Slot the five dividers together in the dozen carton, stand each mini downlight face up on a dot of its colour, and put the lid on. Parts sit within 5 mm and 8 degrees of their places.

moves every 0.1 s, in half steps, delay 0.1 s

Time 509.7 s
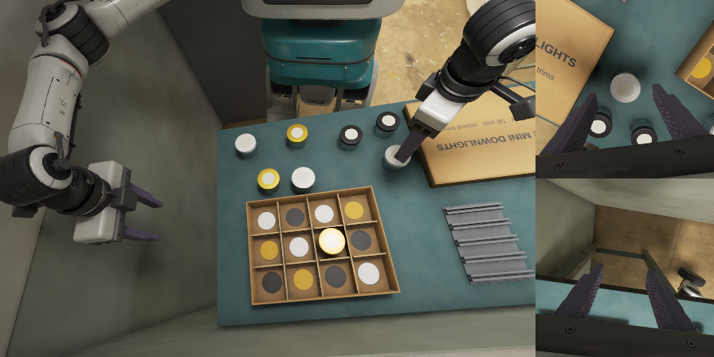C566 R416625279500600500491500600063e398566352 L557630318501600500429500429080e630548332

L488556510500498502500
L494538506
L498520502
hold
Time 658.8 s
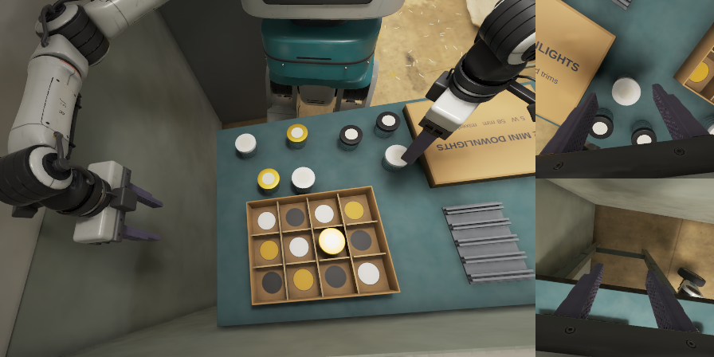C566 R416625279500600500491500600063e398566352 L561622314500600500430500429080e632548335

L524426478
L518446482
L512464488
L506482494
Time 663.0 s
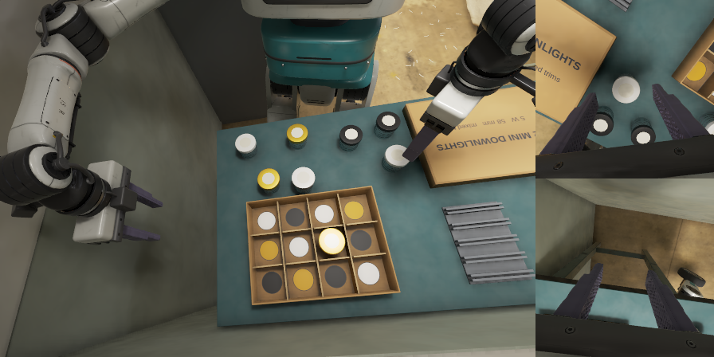C566 R416625279500600500491500600063e398566351 L559624316501600500430500429080e631546335

L480574520e477516468
L490556510
L496538504
L498520502
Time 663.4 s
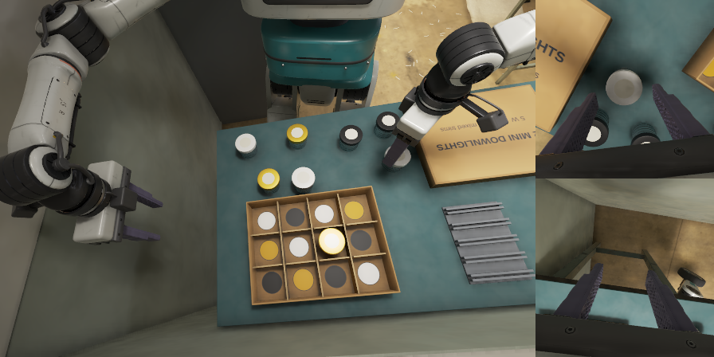C566 R416625279500600500491500600063e398566351 L555639320500600500430500429080e626549328

hold
hold
hold
L506484494
L510466490
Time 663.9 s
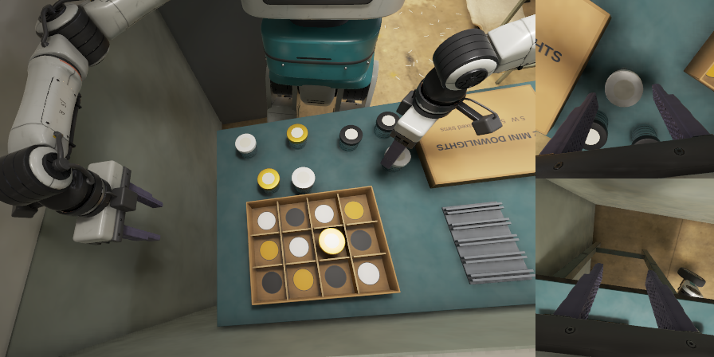C566 R416625279500600500491500600063e398566352 L555641320500600500430500429080e626550327

L516446484
L522430478
L526414474
L530406471
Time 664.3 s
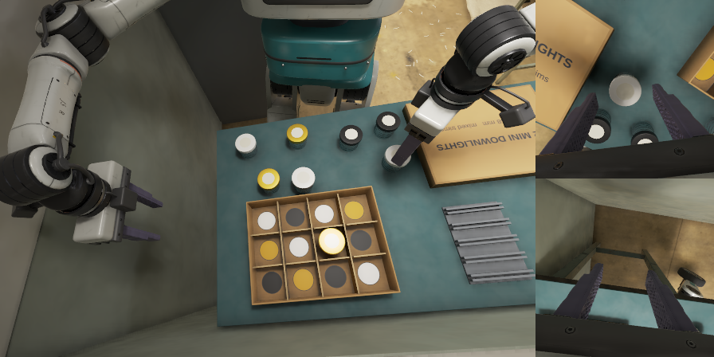C566 R416625279500600500491500600063e398566352 L558630317500600499430499429080e631549333

L528412474
L524426478
L518446482
L510464488
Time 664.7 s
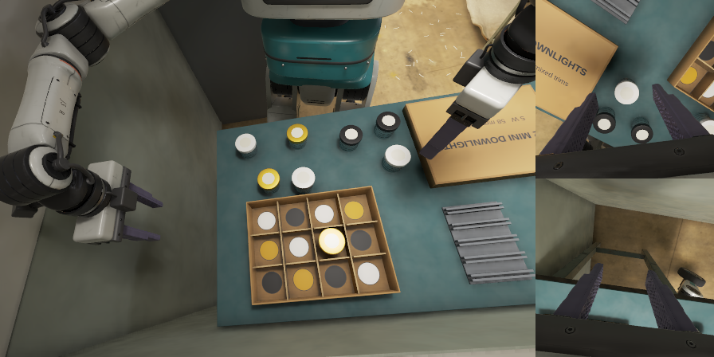C566 R416625279500600500491500600063e398566352 L564611311499600500430499429080e634547339

L506482494
L502494498
hold
hold
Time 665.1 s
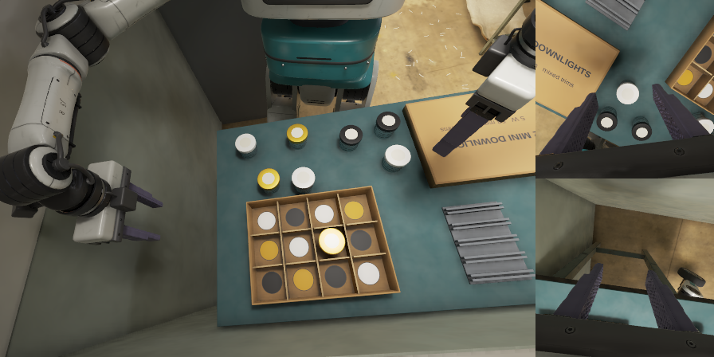C566 R416625279500600500491500600063e398566352 L566606309500600500430500429080e634546339

L494516506
L488534512e496498496
L480554520
L472568526
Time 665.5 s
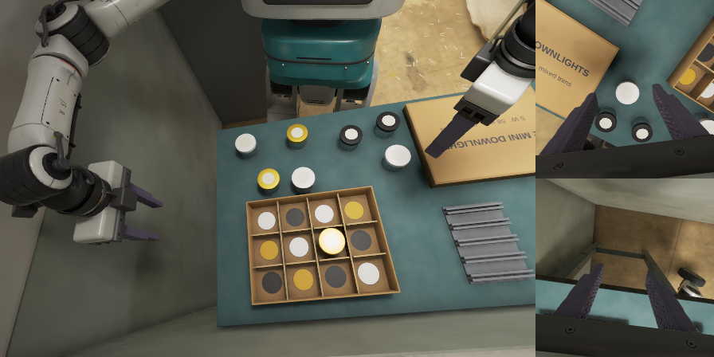C566 R416625279500600500491500600063e398566352 L564611311500600500430500429080e634546339

L469584531
L469592531
L474586526e475510466
L480574520
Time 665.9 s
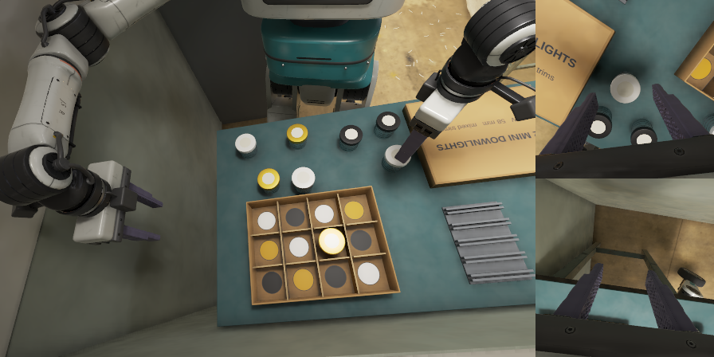C566 R416625279500600500491500600063e398566351 L557630318501600500430500429080e630548333

L488556512
L494540506
L498520502
hold
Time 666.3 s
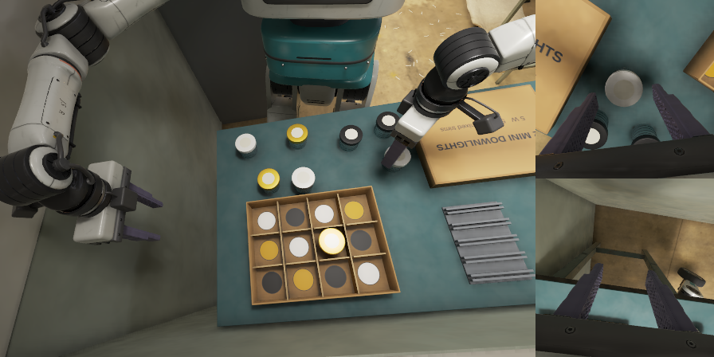C566 R416625279500600500491500600063e398566351 L555641320500600500430500429080e626551327

hold
hold
L504484494
L510466488
L516446484
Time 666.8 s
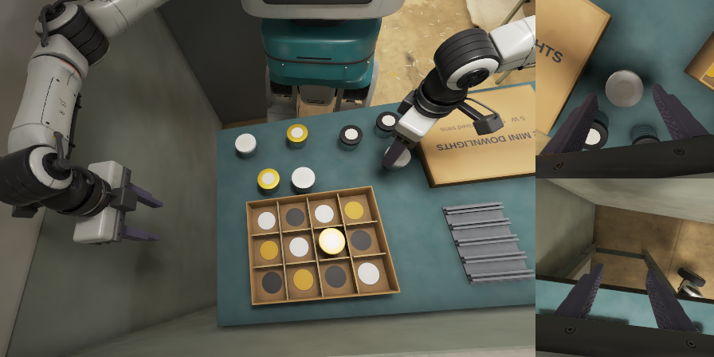C566 R416625279500600500491500600063e398566352 L555640320500600500429500429080e627551328

L522430480
L526414474e521480536
L530406471
L528412474
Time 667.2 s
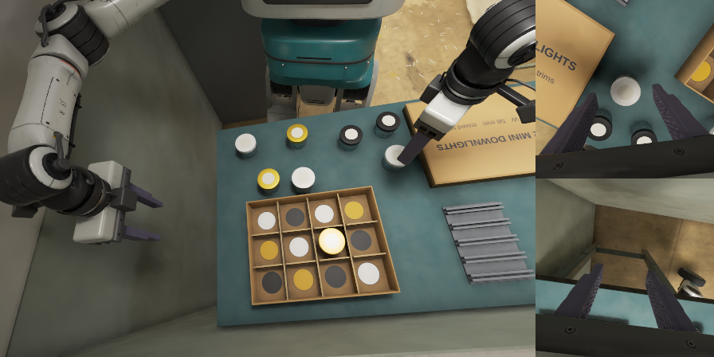C566 R416625279500600500491500600063e398566352 L560625315500600499430499429080e632548335

L524426478
L518444484
L512464488
L506482494
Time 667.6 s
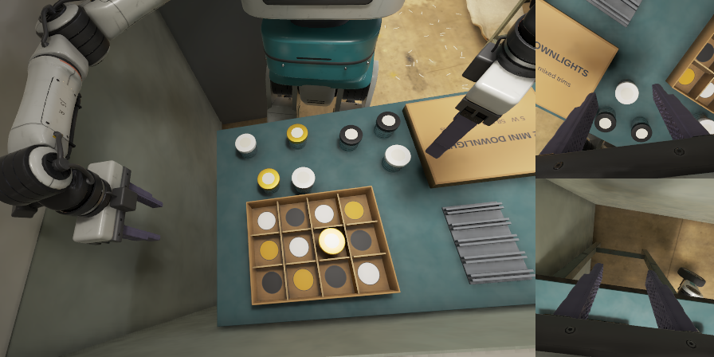C566 R416625279500600500491500600063e398566352 L565608310500600500430499429080e634546339

hold
hold
hold
hold
L494516504
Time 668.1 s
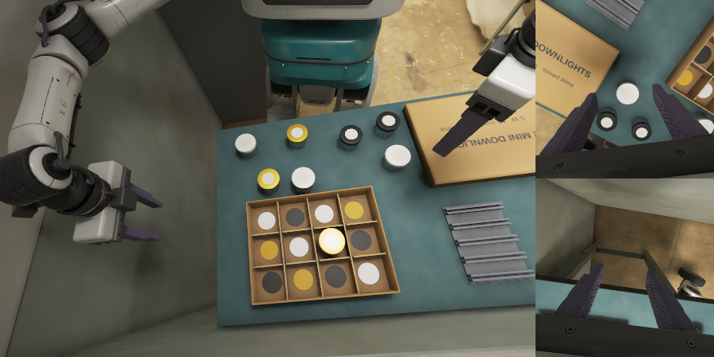C566 R416625279500600500491500600063e398566351 L566606309500600500430500429080e634546339

L486532512
L480552520e492502488
L472570526e488500482
L469586531
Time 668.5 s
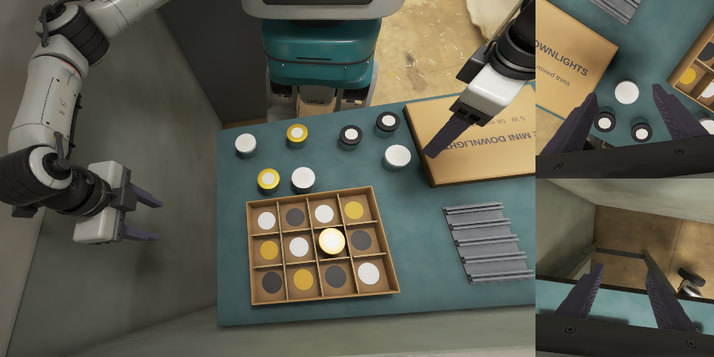C566 R416625279500600500491500600063e398566351 L563612312500600500430500429080e633546338

L469592533
L474586526
L480572520
L488556512e482510478
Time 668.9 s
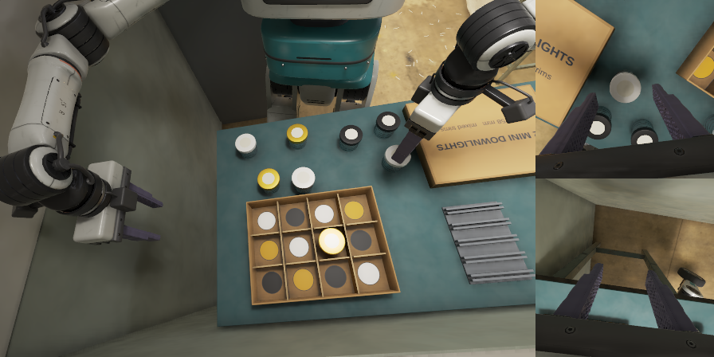C566 R416625279500600500491500600063e398566352 L557632318501600500430500429080e629549331

L494538504
L498520500
hold
L500500500502500500500
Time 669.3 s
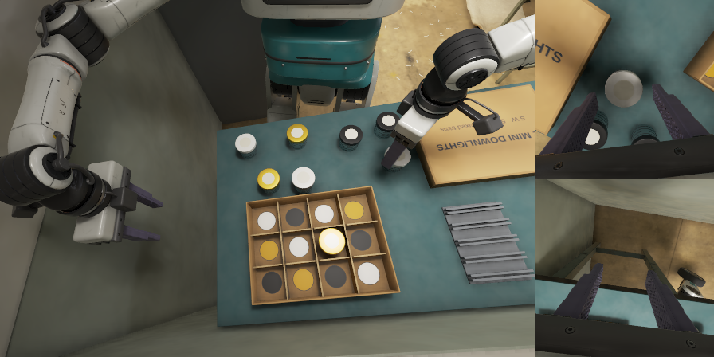C566 R416625279500600500491500600063e398566352 L555641320500600500430500429080e626551327

L500498500
hold
L500496500
L504484496
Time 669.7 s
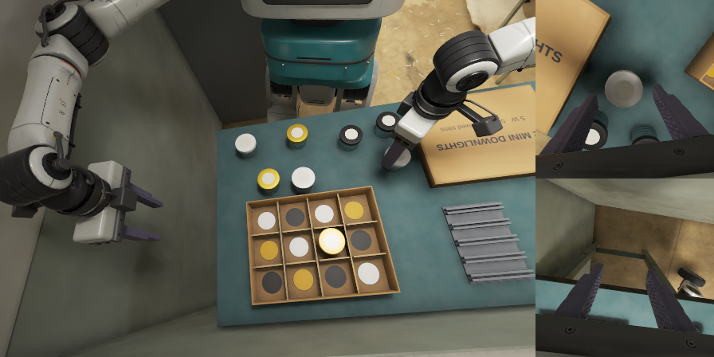C566 R416625279500600500491500600063e398566352 L555641320500600501430501429080e626551327

L510470490
L518448484
L522430478
L526414474
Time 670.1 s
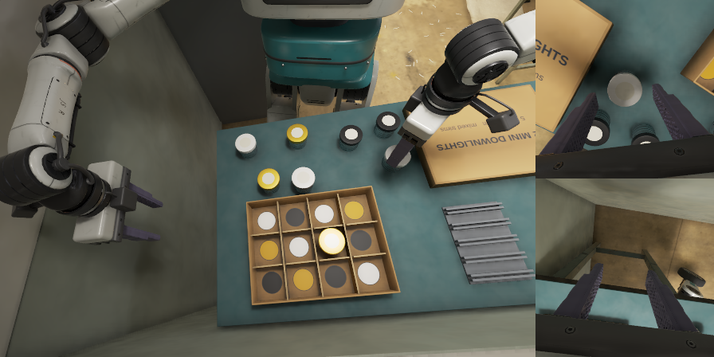C566 R416625279500600500491500600063e398566352 L557634318500600500430500429080e629550331

L530406471e519482534
L528412474e514480528
L522424478
L518444482
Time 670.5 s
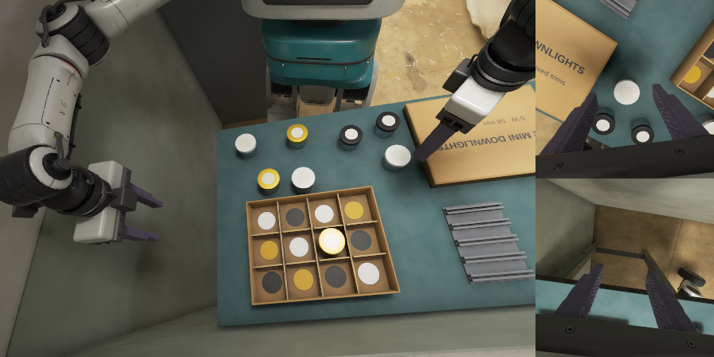C566 R416625279500600500491500600063e398566352 L563615312499600500430500429080e634547338

L512464488
L506484494
hold
hold
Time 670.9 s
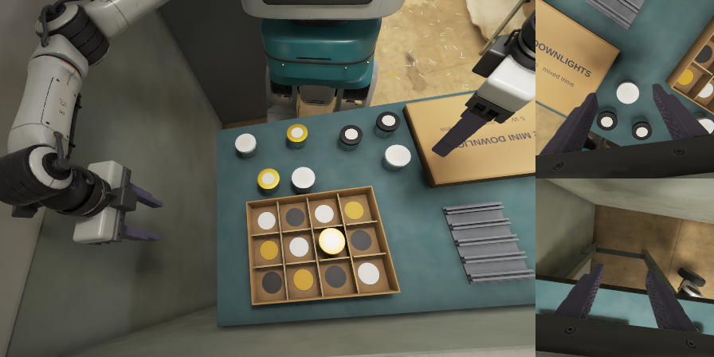C566 R416625279500600500491500600063e398566352 L565606309500600501430500429080e634545339

L494514506498498500500
L486532512
L480554520
L472572526
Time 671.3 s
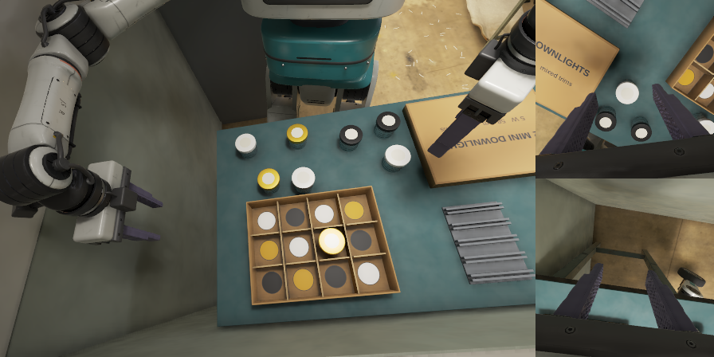C566 R416625279500600500491500600063e398566351 L564609311500600500430500428080e634546339

L469586533e484504474
L469590533e477504468
L474584526e477508468
L480574520e479516470
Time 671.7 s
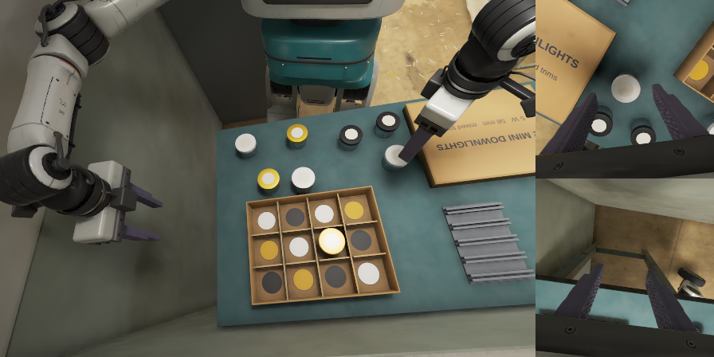C566 R416625279500600500491500600063e398566351 L558627317501600500430500428080e630547333

L488556510e486516478
L494538506
L498520502
L500506500
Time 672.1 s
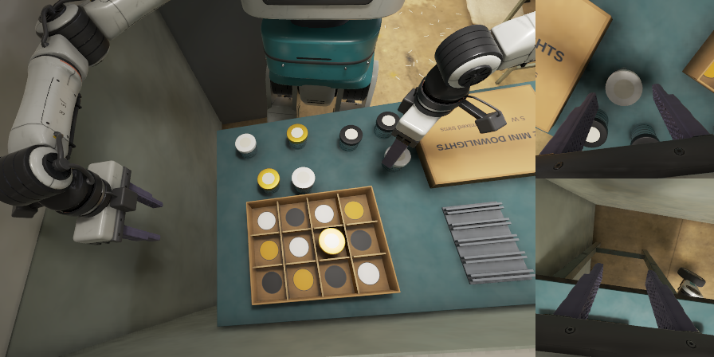C566 R416625279500600500491500600063e398566351 L555640320500600500430500428080e626550327

hold
hold
L504484496
L510466490
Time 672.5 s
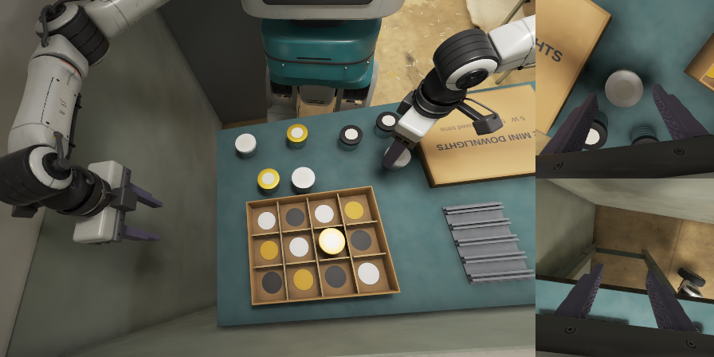C566 R416625279500600500491500600063e398566351 L555641320500600500430500428080e626550327

L516446482
L522430478
L528414474
L530406471e519482534
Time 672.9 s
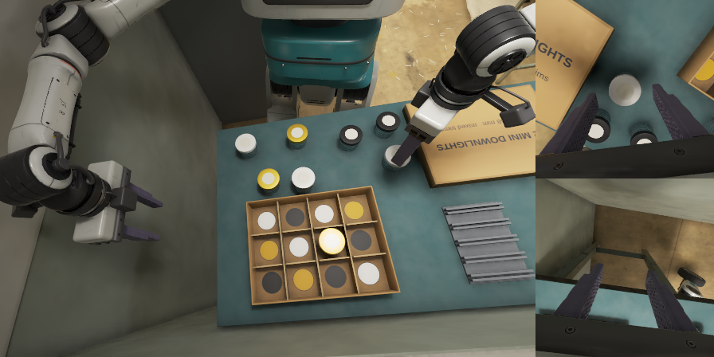C566 R416625279500600500491500600063e398566351 L558630317500600500430500428080e631549333

L528412474
L524426478
L516446482
L512464488
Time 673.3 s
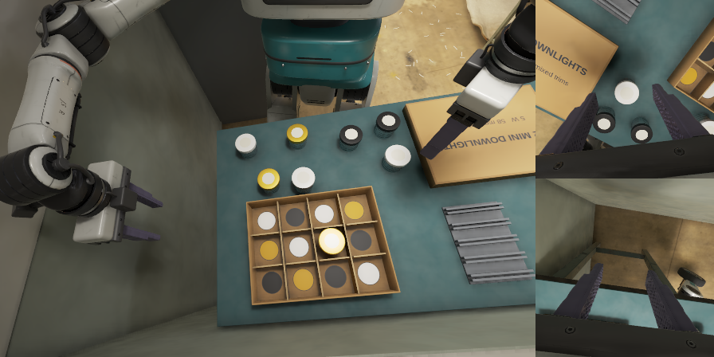C566 R416625279500600500491500600063e398566352 L564611311499600500430499428080e634546339

L506482494
L502494498
hold
hold
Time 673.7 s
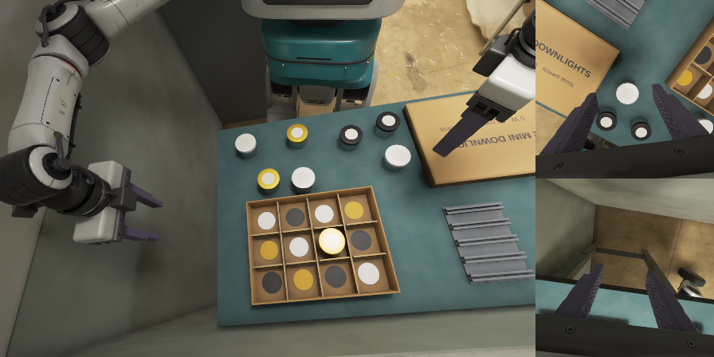C566 R416625279500600500491500600063e398566352 L566606309500600500430500428080e634545340

L494516506
L486534512500498500500
L480554520500496500500
L472570526500494500500e490502482
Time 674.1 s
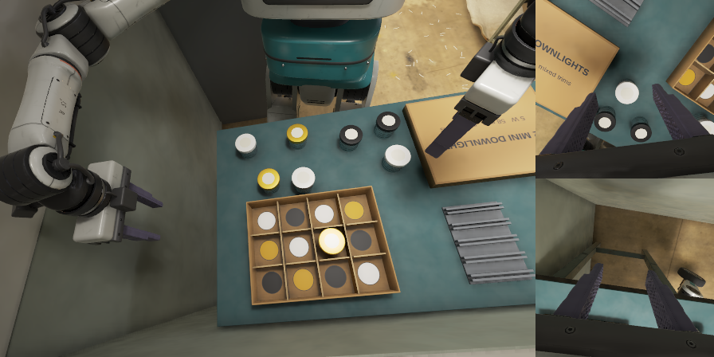C566 R416625279500600500491500600063e398566351 L564611311500600500431500428080e634546339

L469586531500492500500e482500474
L469592531500492500500
L474586526500494502500
L480574520500496502500
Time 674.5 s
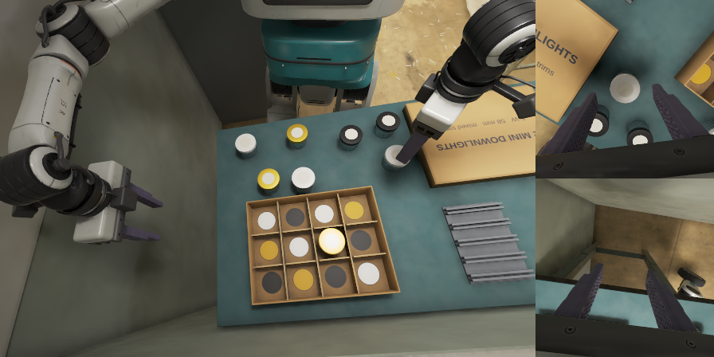C566 R416625279500600500491500600063e398566351 L557629318501600500435501424080e630547333

L488556512
L494538506
L498520502
hold
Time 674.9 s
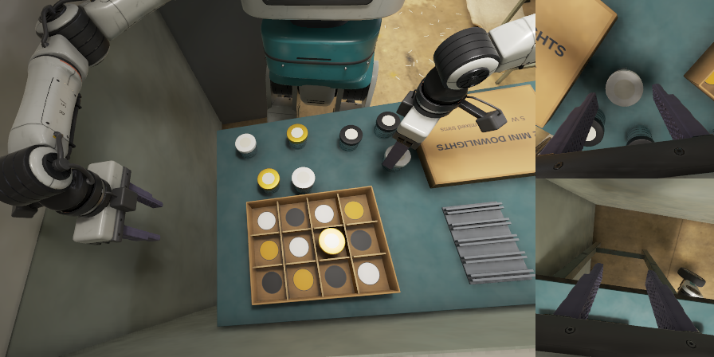C566 R416625279500600500491500600063e398566351 L555641320500600500436500423080e626550327

hold
hold
hold
L506484494
L512466490e510488518
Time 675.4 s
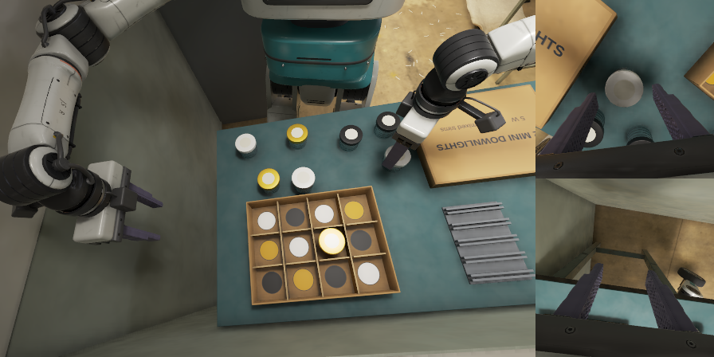C566 R416625279500600500491500600063e398566351 L555640320500600500436500423080e626551327

L518446486e518484528
L524430482e525486536
L530416475e527488540
L532406473
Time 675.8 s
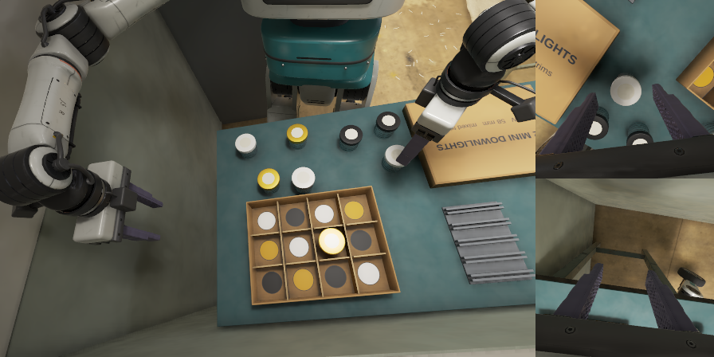C566 R416625279500600500491500600063e398566351 L559627316500600500436500423080e631548333

L530412475
L524426480
L518446484
L512464490
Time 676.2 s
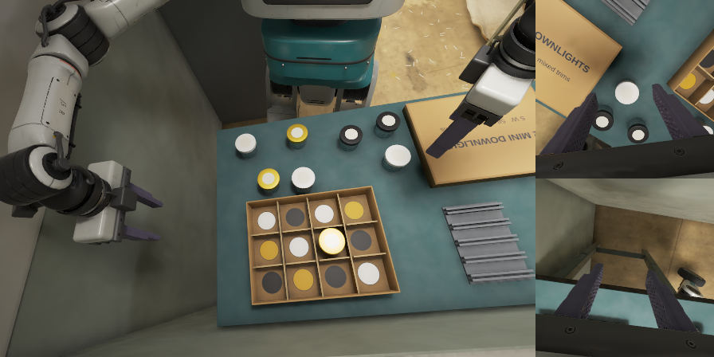C566 R416625279500600500491500600063e398566352 L565609311499600500436499423080e635547340

L506482496
L504494498
hold
hold
L492516504
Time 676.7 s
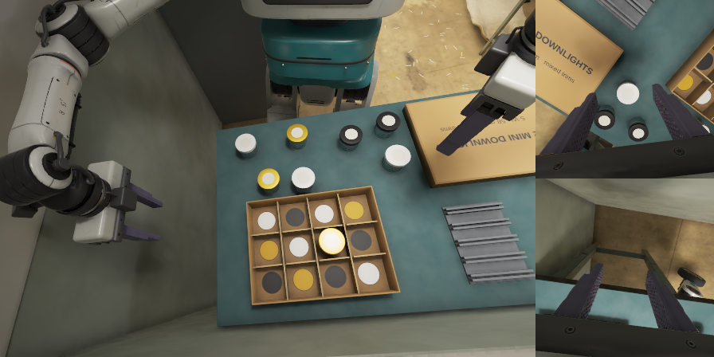C566 R416625279500600500491500600063e398566352 L566606310500600500436500423080e635546340

L484534510
L478554518e492500488
L472570524e488500482
L466584529e479504470
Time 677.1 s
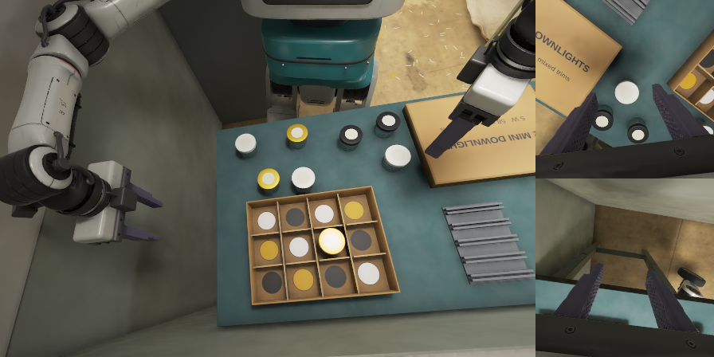C566 R416625279500600500491500600063e398566352 L563613312500600500436500423080e634546339

L464592529e475508462
L470586525e473512462
L478574518e475516466
L488556510
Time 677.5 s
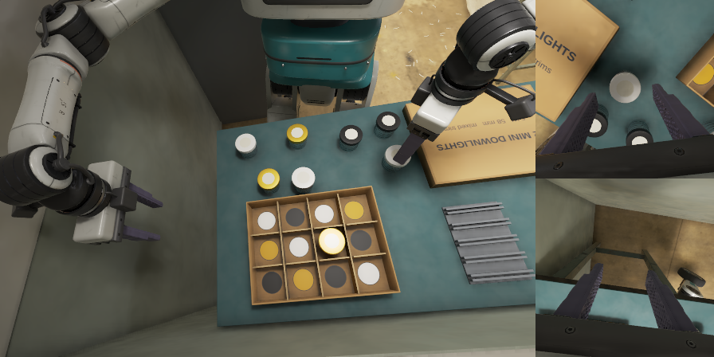C566 R416625279500600500491500600063e398566351 L556632318501600500436500423080e628547331

L494538504
L498520502
L500506500
hold
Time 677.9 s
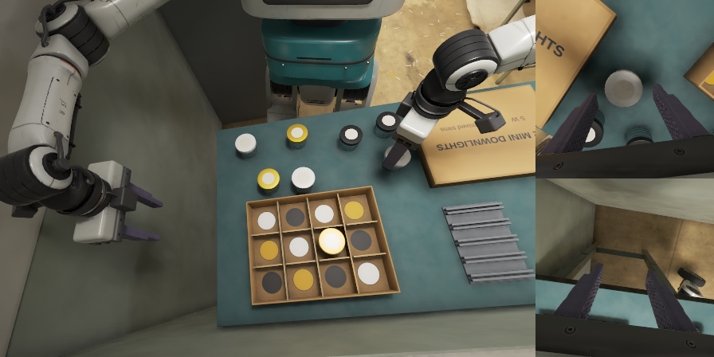C566 R416625279500600500491500600063e398566351 L555641320500600500436500423080e626550327

hold
hold
L506484496
L512466492
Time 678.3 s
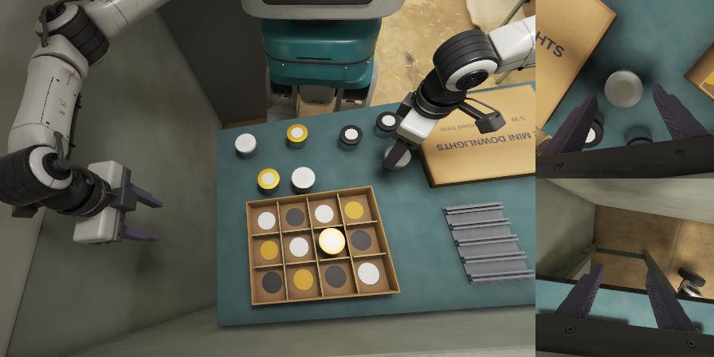C566 R416625279500600500491500600063e398566352 L555640320500600500436500423080e626550327

L516446484
L522430480
L530414475
L532406473
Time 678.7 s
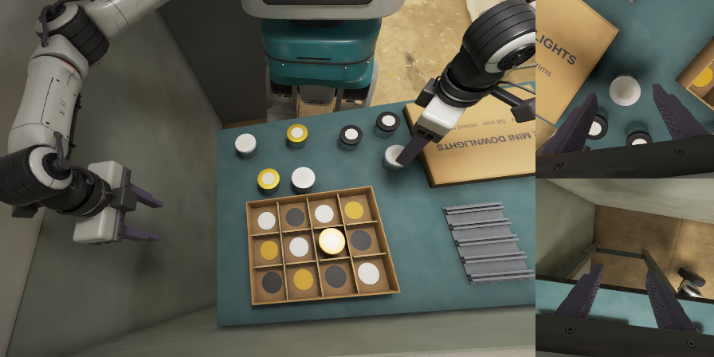C566 R416625279500600500491500600063e398566352 L559627316500600500436500423080e631549333

L530412475
L526426480
L518446486
L512464490
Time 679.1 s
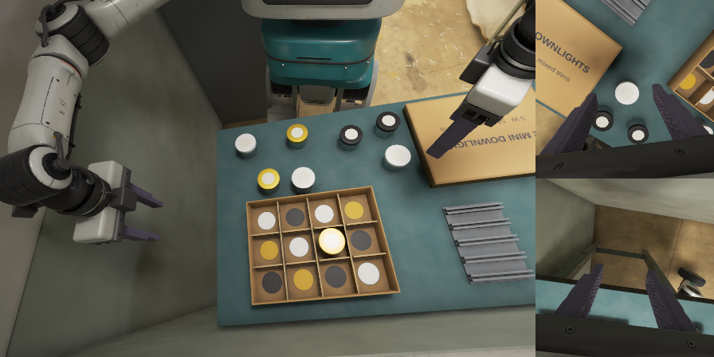C566 R416625279500600500491500600063e398566352 L565609311499600500436499423080e635548339

L506482494
hold
L500500500
hold
L500502500
L494516504
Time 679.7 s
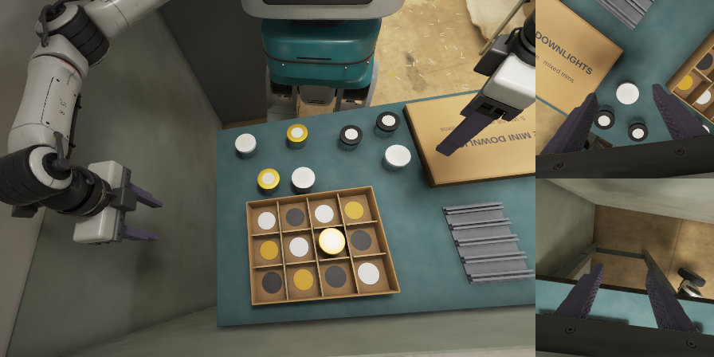C566 R416625279500600500491500600063e398566352 L566606310500600500436500423080e635547340

L486532512e494496494
L478552518
L470570525
L466586529
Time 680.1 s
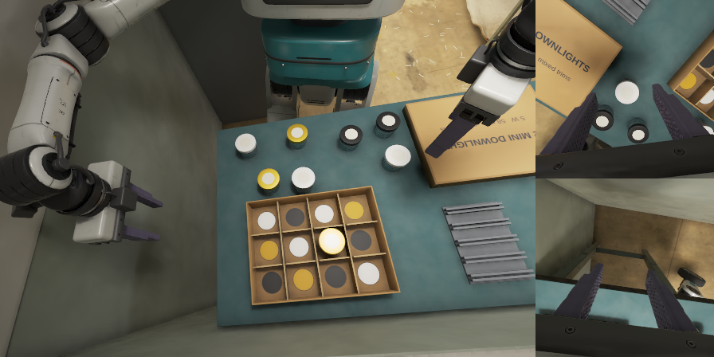C566 R416625279500600500491500600063e398566351 L564612312500600500436500423080e634546338

L466592529
L470584525e473508464
L478572518e473510468
L488556510e484512478
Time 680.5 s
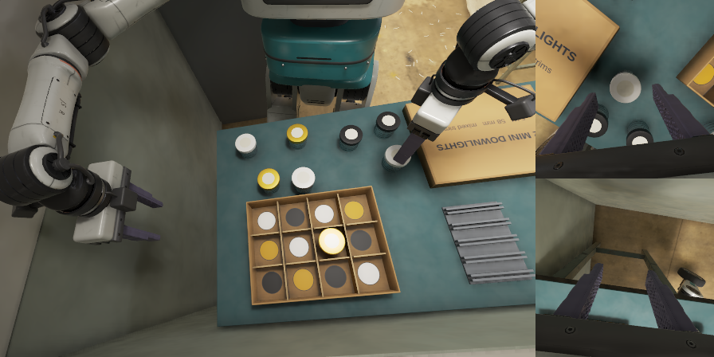C566 R416625279500600500491500600063e398566351 L557632318501600500436500423080e629549331

L496540506
L498520502
hold
hold
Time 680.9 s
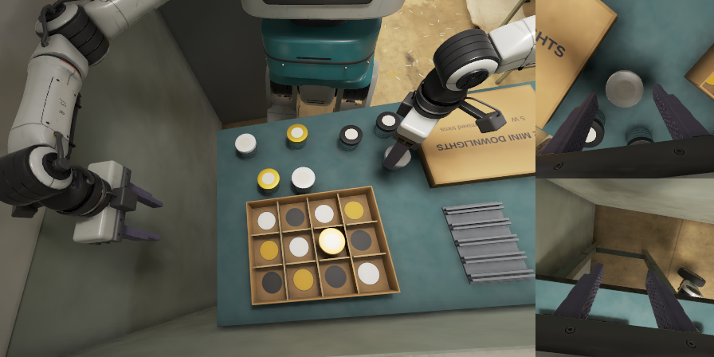C566 R416625279500600500491500600063e398566351 L555641320500600500436500423080e626551327

hold
hold
L504484494
L510466490
L518448486
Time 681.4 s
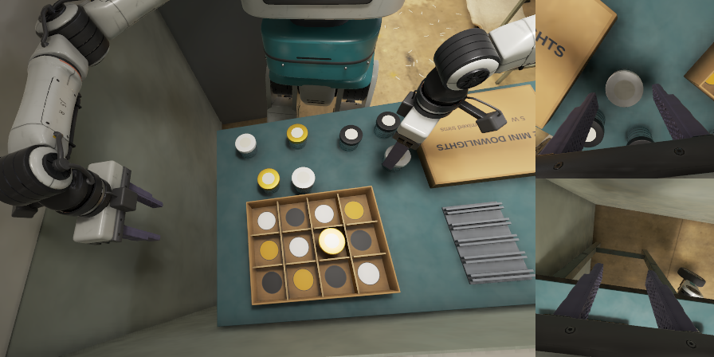C566 R416625279500600500491500600063e398566352 L555639319500600500436500423080e627551328

L524430482
L530414475
L532406473e521484536
L530412475e512482528
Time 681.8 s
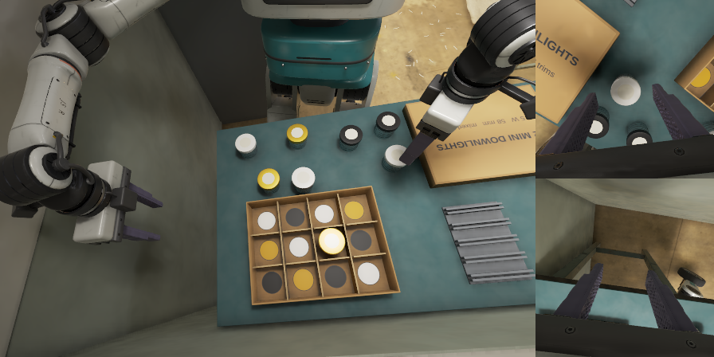C566 R416625279500600500491500600063e398566352 L560625315500600500436499423080e632549335

L526424480
L520446484
L512464490
L506482496
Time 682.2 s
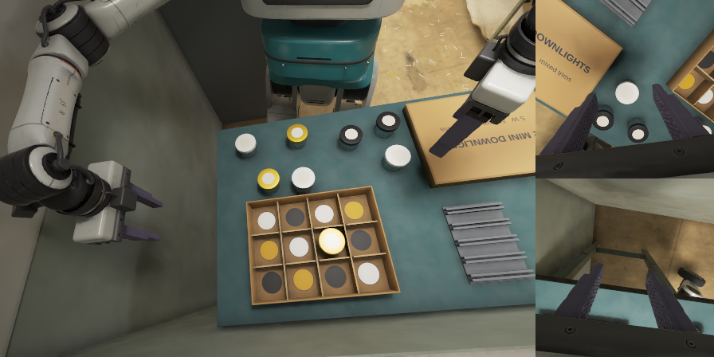C566 R416625279500600500491500600063e398566352 L566608311499600500436499423080e635547340

hold
hold
hold
L494516504
